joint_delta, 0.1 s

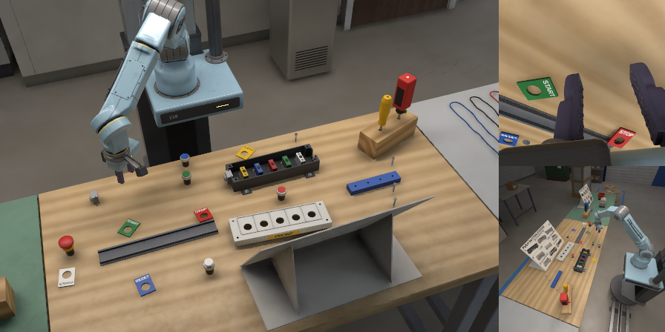R joints 7 44 -33 89 8 63 70, 559 -268 89, -1 -4 -100, -72 70 -2, 38. Torso joints 507. Base. Camera 1671 -259 1170, -67 22 -70, 33 94 -2

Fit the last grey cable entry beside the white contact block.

R536541447444540561622500 B500500500
